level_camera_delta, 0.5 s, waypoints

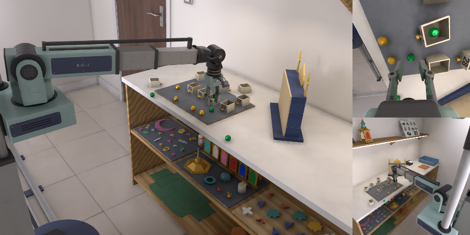R 173 733 1469, 0 100 0, 87 0 50, 38. Base. Camera 801, 0 49 87, 100 -1 0

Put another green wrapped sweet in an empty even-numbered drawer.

R500530500500500500500 B500500500
